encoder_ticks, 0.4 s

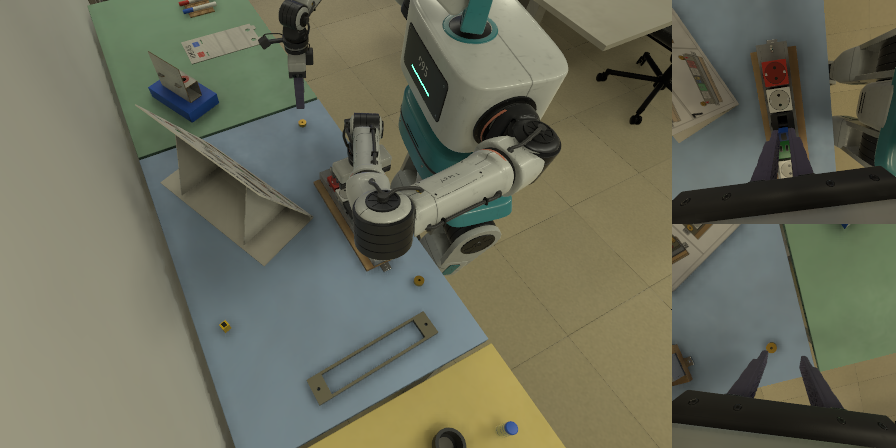R joints 108 80 -122 124 -96 76 -126, 346 -358 91, 0 0 -100, -19 -98 0, 59. L joints 98 22 -110 129 84 -72 30, 282 63 90, 1 0 -100, -97 -22 -1, 17. Torso joints 386. Base. Camera 490 630 947, -14 -51 -85, -97 25 1
3276,2961,659,3454,961,2913,617,59,3158,2301,793,3517,3005,1224,2385,17,386,0,0,2048

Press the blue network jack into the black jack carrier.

3275,2960,659,3453,962,2913,618,59,3145,2300,781,3513,2985,1230,2386,0,386,0,0,2048
